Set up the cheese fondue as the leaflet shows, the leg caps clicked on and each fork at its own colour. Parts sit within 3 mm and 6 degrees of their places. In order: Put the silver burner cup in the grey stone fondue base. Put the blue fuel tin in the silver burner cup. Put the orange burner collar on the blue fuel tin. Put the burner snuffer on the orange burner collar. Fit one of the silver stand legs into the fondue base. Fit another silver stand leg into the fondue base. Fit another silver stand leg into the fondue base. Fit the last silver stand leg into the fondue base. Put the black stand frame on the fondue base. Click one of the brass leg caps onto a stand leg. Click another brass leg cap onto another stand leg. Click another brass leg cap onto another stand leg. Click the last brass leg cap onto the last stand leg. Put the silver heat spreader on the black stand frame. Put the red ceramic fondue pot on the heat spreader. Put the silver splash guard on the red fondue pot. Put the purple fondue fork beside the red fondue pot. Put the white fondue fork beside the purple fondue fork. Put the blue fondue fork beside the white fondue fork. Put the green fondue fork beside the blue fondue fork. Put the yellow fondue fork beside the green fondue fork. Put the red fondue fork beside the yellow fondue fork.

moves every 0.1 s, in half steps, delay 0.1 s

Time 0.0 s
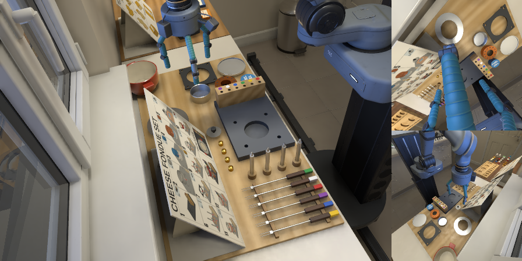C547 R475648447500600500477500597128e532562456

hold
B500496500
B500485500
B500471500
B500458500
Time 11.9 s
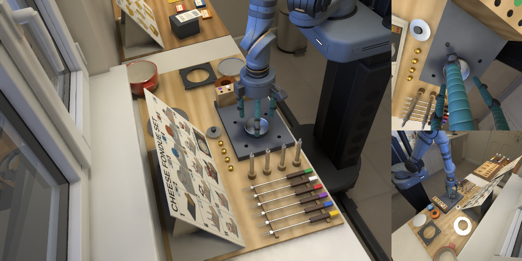C547 R522698436499600500512500599095e536569451

hold
hold
R500492504500500500479
R501482512500502500500
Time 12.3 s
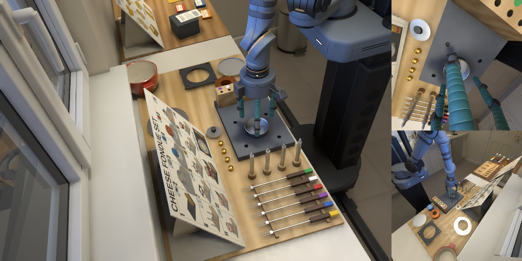C547 R522698436500600500511500599095e536569451

R500472530500506500500
R500464548500508500500
R499460568500510498500
R500458580500512498500
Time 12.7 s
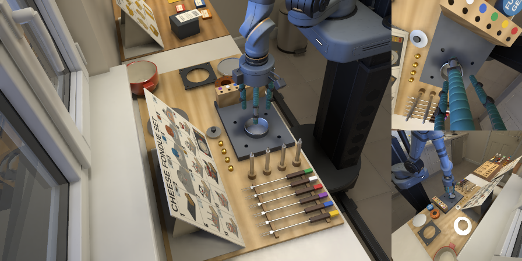C547 R522691444499600500516501599074e538564458

R499468568502510500500e510474572
R500480548502508500500e499486564
R500486540502508498500e495492560
R500486540500506498500e499494558
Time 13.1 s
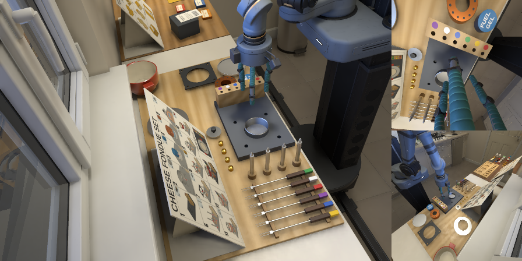C547 R522684457499600500523500597074e540558474

R500484546500506498500e501492564
R501482568500512498500e504492586
R501482592500516500500e507492608
R501486606500516498500e510494612
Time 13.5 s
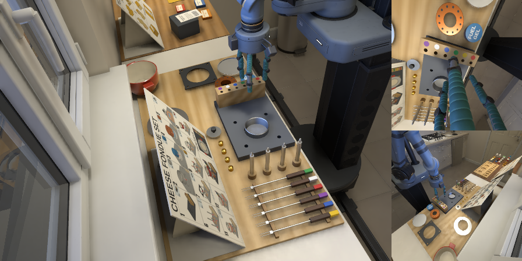C547 R522681468500600500529500596074e541556490

R503494604500516498500e511498600
R503506590500514498500e506504578
R502520576500512498500e497510552
R499542556500510498500e477522519
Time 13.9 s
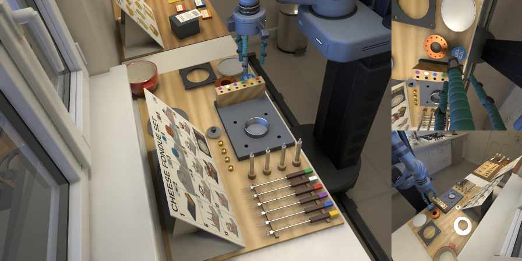C547 R523681492500600500541501591074e543555511

R498558534e466532496
R499566516502502500500e463542478
R502560506e471546477
R502544500e483536485
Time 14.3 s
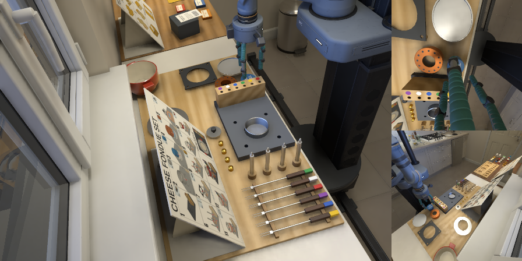C547 R522694498500600501544499590074e537563511

R500526500
R500512500
hold
hold
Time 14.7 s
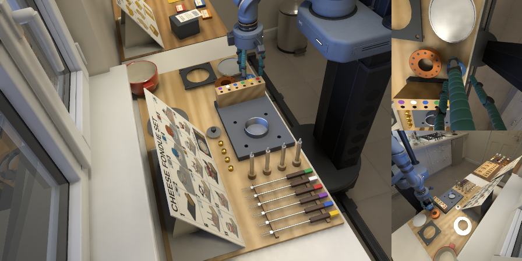C547 R523699498500600501544499590074e534568508

hold
hold
hold
R498504500498496500500
R498508500498492500500e498508504
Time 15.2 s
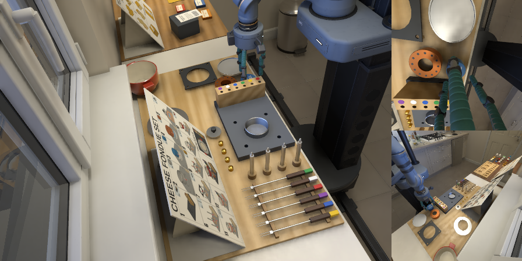C547 R523699498500600500544500590074e534568508

R498514502500490500500e498514502
R498518502500490500500
R498518502500492500500
R500514500
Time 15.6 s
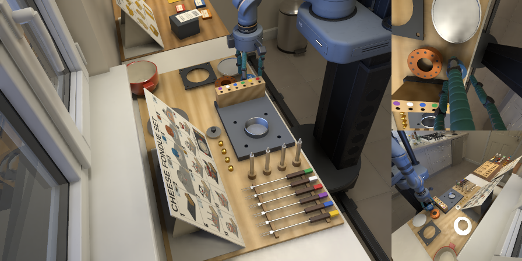C547 R522701499500600500539500592074e533571508

R500508500
hold
hold
R500500500500500500460
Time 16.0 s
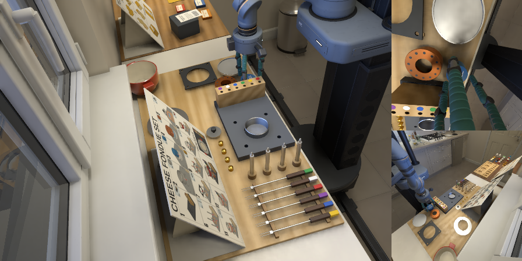C547 R522703499500600500536500593074e532572507

R500500500500500500460
R500500500500500500460
R500500500500500500460
R500500500500500500460
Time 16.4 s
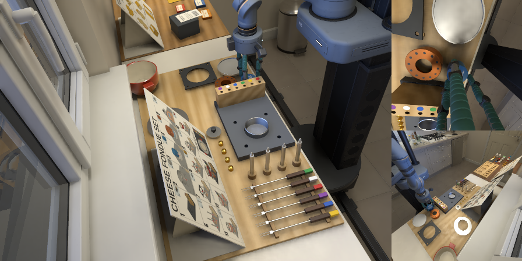C547 R522703499500600500536500593058e532572507

R500500500500500500490
R500500500500500500490
R500500500500500500490
hold
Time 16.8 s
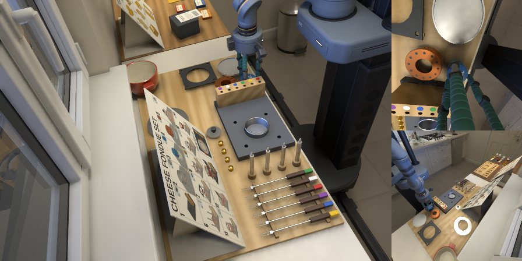C547 R522703499500600500536500593057e532572507

hold
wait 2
R500490500
R500476500
R500454500
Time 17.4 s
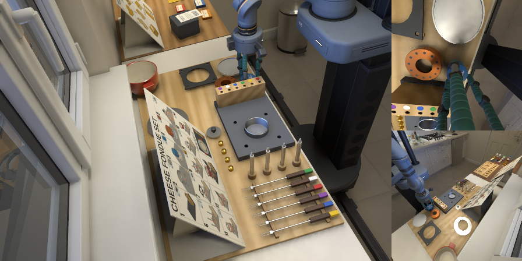C547 R522703499500600500536500593057e532572508

R500434500
R500418500
R500410496
R499416484502498500500e556470547
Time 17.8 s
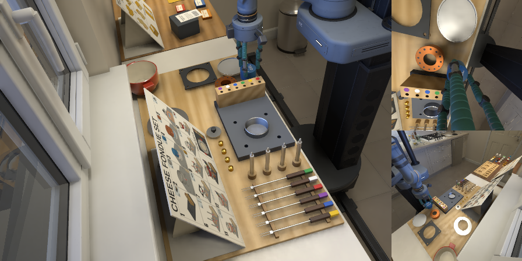C547 R522689499500600499536501593057e541562516

R498430468502496500500
R501452444500494498500
R498472420500492498500
R497488402502488500500
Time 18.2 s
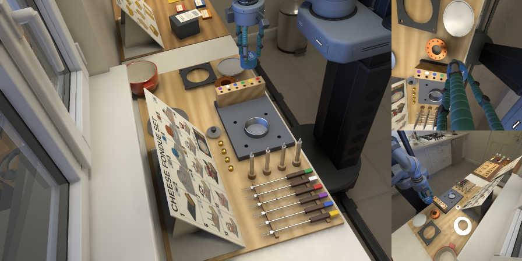C547 R522673492500600499534501594057e550557521

R498500392500488500500
R500508392498488500500
R501516394498488500500
R501526396498488500500
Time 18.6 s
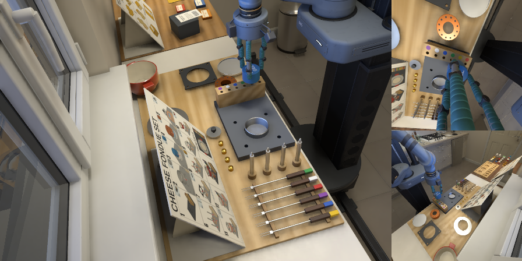C547 R522673470500600501525499597057e545560506

R499534398498488502500
R499540402496488502500
R500544412496490500500
R499546432498492500500
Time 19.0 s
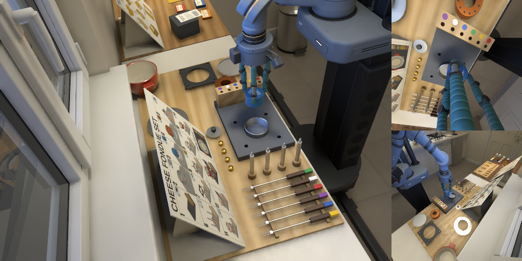C547 R522680447500600501516499599057e540567486

R498546454498494502500
R499536476
R500524492
R500512500498498500500
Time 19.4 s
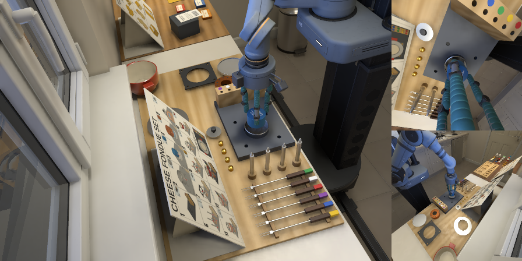C547 R522689436500600501512499599057e538575474

hold
hold
hold
hold
R500506500
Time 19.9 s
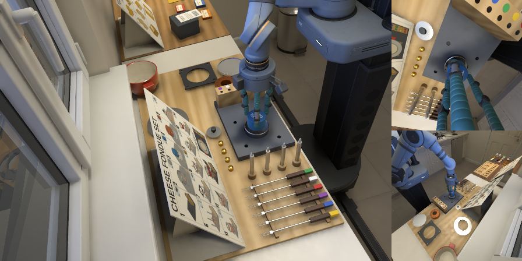C547 R522691436500600500511500599057e537575473

R500514500
R500524500
R500530502
R500530500
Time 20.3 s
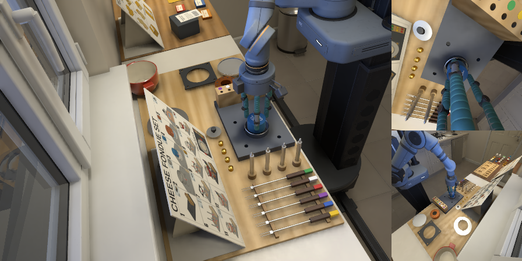C547 R522695436500600500511500599057e537577472

R502526500
R502516500
R500508500
hold
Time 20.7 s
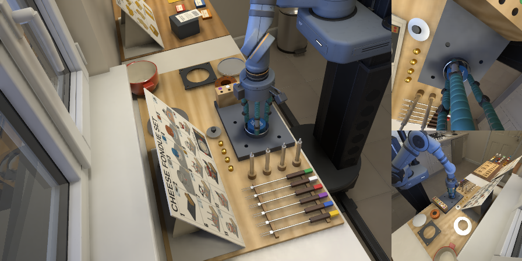C547 R522700436500600500511500599057e536580470

R500500500
R500500500
hold
R500500500500500500517
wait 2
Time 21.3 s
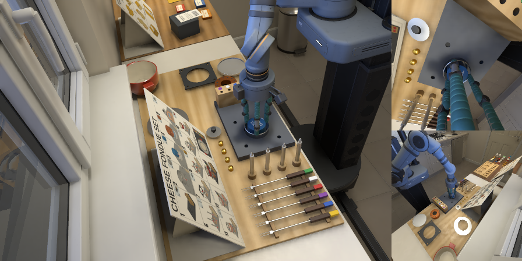C547 R522700436500600500511500599057e536581470

hold
hold
hold
hold
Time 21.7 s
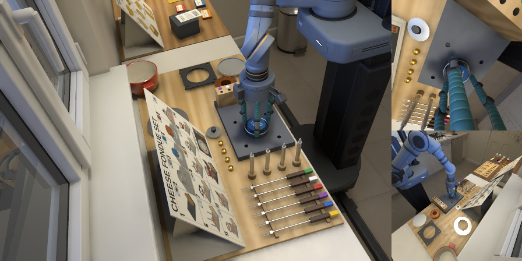C547 R522700436500600500511500599074e536581470

hold
R500490500500500500527
R500480502
R498466508500502500500
R493454518500504500500
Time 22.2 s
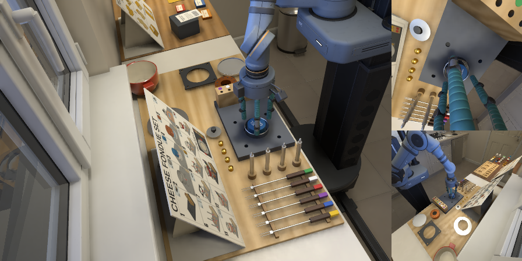C547 R522697436500600500511500599081e536579471

R486448535500506500500
R481448553500508500500
R476456571500512500500
R470464584502514498500
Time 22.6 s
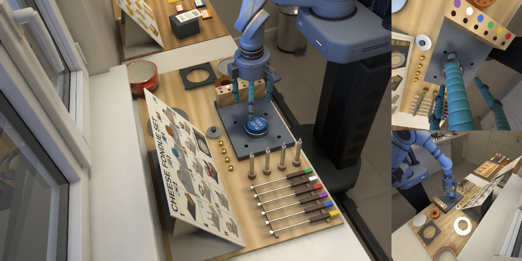C547 R518686445499600499517501599101e537571481

R469470590502516498500
R467476592502516500500
R467484594502516500500
R467490594502516500500
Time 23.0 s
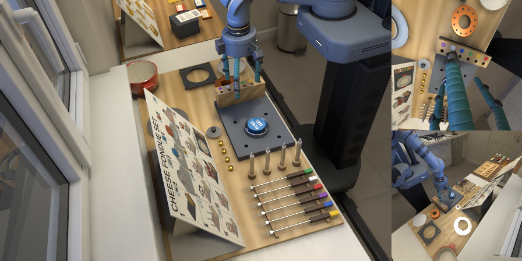C547 R511680465500600499528501596101e537565497

R467498596502516500500
R467506594502514500500e493502558
R470516584502514500500
R476528571500512500500
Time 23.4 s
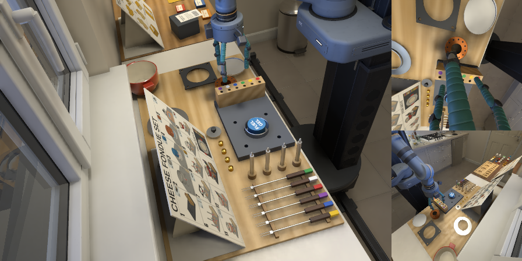C547 R504680486500600500539500592101e535563511

R482548549500508500500
R489562529
R495564512502502502500
R498560504
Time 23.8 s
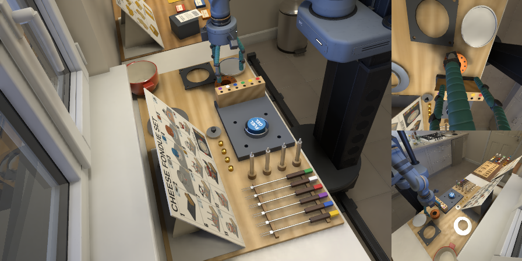C547 R501691496501600500544500590101e529568514

R500544500
R500528500
R502512500
hold
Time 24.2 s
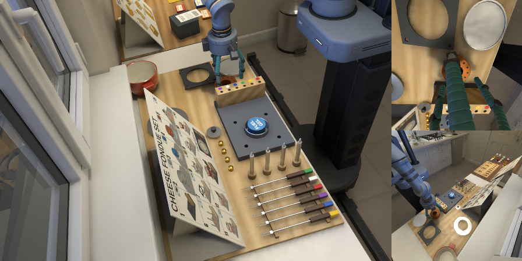C547 R501700496500600500544500590101e524574511

hold
hold
hold
R498506500
R498514502
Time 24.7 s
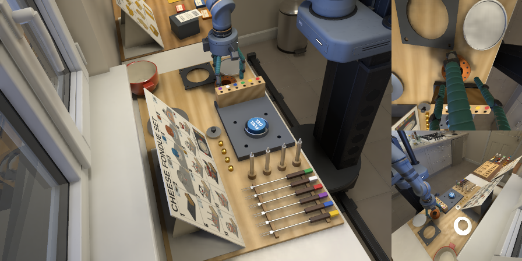C547 R501700496500600500544500590101e524574511

R498524502
R498532500
R498528500
R498518500498500500500
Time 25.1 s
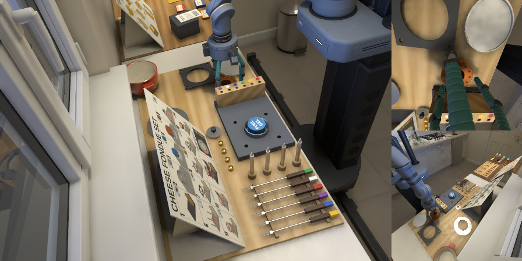C547 R501706496500600500544500590101e521578509

R500508500
R500502500
hold
hold
R500500500500500500460
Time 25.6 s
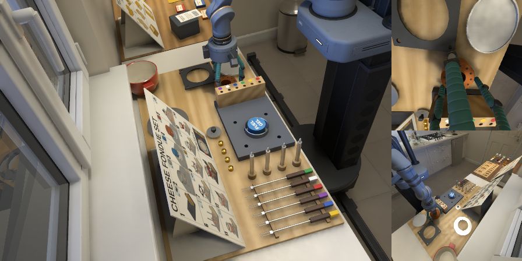C547 R500707496500600500544500590101e520580509

R500500500500500500460
R500500500500500500460
R500500500500500500460
R500500500500500500460
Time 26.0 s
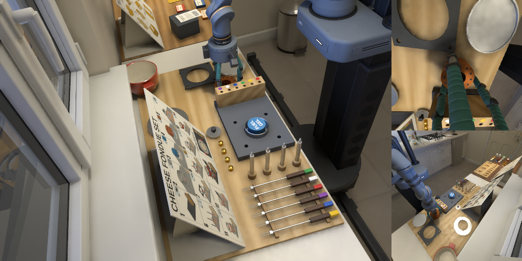C547 R500707496500600500544500590086e520580509

R502500500500500500490
R502500500500500500490
R500500500500500500490
hold
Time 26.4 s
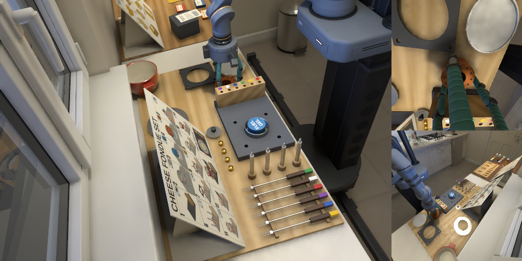C547 R500707496500600500544500590085e520580509

hold
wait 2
R500490500
R500476500
R500452500
